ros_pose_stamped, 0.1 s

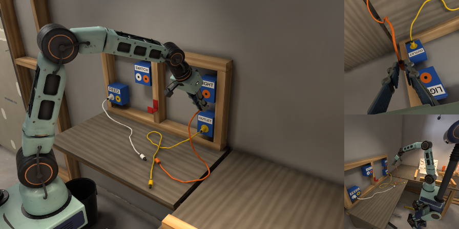R 624 -159 278, 55 -4 -83, 7 100 0, 16. Camera -233 -777 776, 66 60 -45, 66 -75 -1
pose: {position: {x: 0.6236, y: -0.1588, z: 0.2780}, orientation: {x: 0.035, y: 0.957, z: -0.013, w: 0.289}}
gripper: {position: 0.0161}

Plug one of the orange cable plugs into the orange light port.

pose: {position: {x: 0.6462, y: -0.1202, z: 0.2870}, orientation: {x: -0.015, y: 0.957, z: 0.003, w: 0.289}}
gripper: {position: 0.0000}
